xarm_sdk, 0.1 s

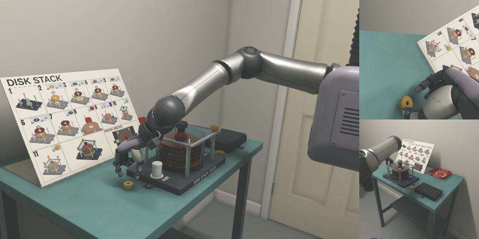R 504 225 45, 0 0 -100, 96 28 0, 19, tips 13 18 105, 13 61 105, 6 37 62, -8 33 55. Base. Camera 33 727 388, 52 -81 -27, -83 -55 5
arm.set_servo_cartesian([503.9, 225.3, 45.0, 179.9, -0.2, 106.5])
arm.set_gripper_position(198)
arm.move_thumb(12.8, 17.8, 104.7)
arm.move_index(12.9, 61.4, 105.3)
arm.move_middle(5.6, 37.0, 61.9)
arm.move_ring(-8.0, 33.4, 55.4)
base.move(0.0, 0.0, 0.0)

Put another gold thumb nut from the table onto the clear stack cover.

arm.set_servo_cartesian([512.0, 217.9, 45.1, 180.0, -0.2, 105.1])
arm.set_gripper_position(203)
arm.move_thumb(13.1, 17.0, 104.9)
arm.move_index(13.3, 61.5, 105.3)
arm.move_middle(5.6, 37.0, 62.1)
arm.move_ring(-8.0, 33.4, 55.5)
base.move(0.0, 0.1, 0.0)
